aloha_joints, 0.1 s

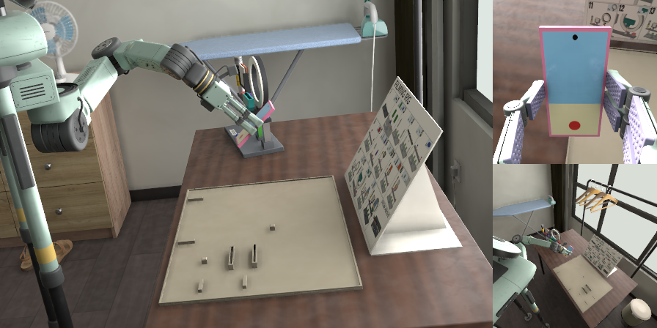R joints -53 104 72 135 106 73 -67, 683 -159 969, 63 -26 -73, -37 -93 0, 67. Torso joints 603. Base. Camera -23 -1596 1497, 39 84 -38, 88 -46 -11
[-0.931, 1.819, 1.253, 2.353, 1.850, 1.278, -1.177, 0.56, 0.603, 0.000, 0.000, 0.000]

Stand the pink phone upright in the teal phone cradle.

[-1.080, 1.751, 1.236, 2.391, 1.997, 1.194, -1.123, 0.48, 0.604, 0.000, 0.000, 0.000]
